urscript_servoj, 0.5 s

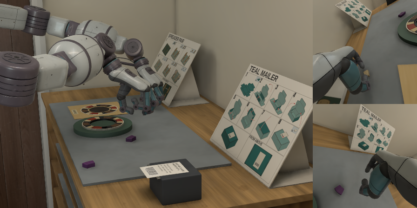R joints 80 36 -80 103 36 -91 89, 733 -105 1011, 1 0 -100, 91 -41 0, 14, tips 24 34 133, 26 82 136, 9 54 93. L joints 84 47 -91 64 112 -44 -46, 825 345 916, 0 1 -100, -65 76 0, 14, tips 25 -34 134, 26 -83 135, 9 -54 93. Torso joints 554. Base. Camera 610 -1756 1506, 11 96 -27, 99 -12 -2
servoj([1.3943, 0.6279, -1.3935, 1.7982, 0.6327, -1.5858, 1.5557]) # right
rq_move(226) # right
set_thumb([0.024, 0.034, 0.133]) # right
set_index([0.026, 0.082, 0.136]) # right
set_middle([0.009, 0.054, 0.093]) # right
servoj([1.4602, 0.8278, -1.5800, 1.1245, 1.9499, -0.7703, -0.8067]) # left
rq_move(225) # left
set_thumb([0.025, -0.034, 0.134]) # left
set_index([0.026, -0.083, 0.135]) # left
set_middle([0.009, -0.054, 0.093]) # left
set_torso([0.554])
set_base([0.000, 0.000, 0.0000])

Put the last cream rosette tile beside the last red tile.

set_middle([0.008, 0.055, 0.092]) # right
servoj([1.4454, 0.8235, -1.5754, 1.1213, 1.9476, -0.7594, -0.8110]) # left
set_thumb([0.025, -0.035, 0.133]) # left
set_base([0.000, 0.000, -0.0001])
